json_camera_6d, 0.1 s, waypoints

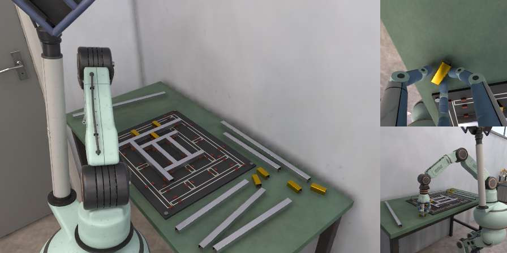R -403 16 1488, 3 83 56, 99 3 -10, 32, tips 0 -34 147, 17 10 147, -16 10 147. Base. Camera 844, -3 -83 -56
{"arm": {"position": [-0.403, 0.016, 1.488], "rotation": [0.099, -0.560, 0.823, 0.995, 0.035, -0.096], "gripper": 0.032, "thumb": [0.000, -0.034, 0.147], "index": [0.017, 0.010, 0.147], "middle": [-0.016, 0.010, 0.147]}, "base": [0.000, 0.000, 0.000]}

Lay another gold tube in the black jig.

{"arm": {"position": [-0.403, 0.016, 1.487], "rotation": [0.084, -0.560, 0.824, 0.996, 0.025, -0.085], "gripper": 0.025, "thumb": [0.000, -0.031, 0.148], "index": [0.014, 0.008, 0.147], "middle": [-0.013, 0.008, 0.147]}, "base": [0.000, 0.000, 0.000]}
